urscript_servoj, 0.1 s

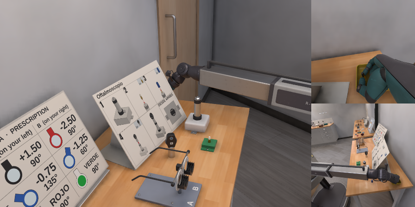R joints 1 91 301 30 -57 16, 939 104 13, -2 64 -77, 97 -17 -16, 0, tips 18 36 105, 19 58 104, 7 33 77, -8 30 69, -17 30 61. Torso joints 510. Base. Camera 125 1098 646, 57 -70 -44, -79 -61 -5
servoj([0.0205, 1.5920, 0.301, 0.5200, -0.9912, 0.2873])
rq_move(255)
set_thumb([0.018, 0.036, 0.105])
set_index([0.019, 0.058, 0.104])
set_middle([0.007, 0.033, 0.077])
set_ring([-0.008, 0.030, 0.069])
set_little([-0.017, 0.030, 0.061])
set_torso([0.510])
set_base([0.000, 0.000, 0.0000])

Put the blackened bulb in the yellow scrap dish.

servoj([0.0212, 1.6007, 0.301, 0.5179, -0.9991, 0.2916])
set_thumb([0.018, 0.032, 0.105])
set_index([0.019, 0.061, 0.105])
set_middle([0.007, 0.033, 0.076])
set_ring([-0.008, 0.029, 0.069])
set_little([-0.016, 0.030, 0.061])
set_base([0.000, 0.000, 0.0005])
